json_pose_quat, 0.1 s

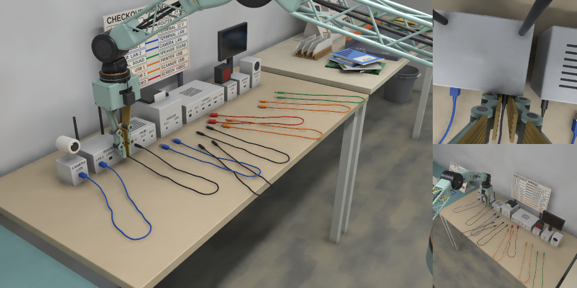R 1025 316 849, -1 0 -100, 2 -100 0, 9. Base. Camera -15 1186 1567, 54 -70 -47, -80 -61 -1
{"arm": {"position": [1.025, 0.316, 0.849], "rotation": [0.000, 1.000, 0.009, -0.004], "gripper": 0.009}, "base": [0.000, 0.000, 0.000]}

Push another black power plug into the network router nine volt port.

{"arm": {"rotation": [0.001, 1.000, 0.008, 0.000], "gripper": 0.019}, "base": [0.000, 0.000, -0.001]}
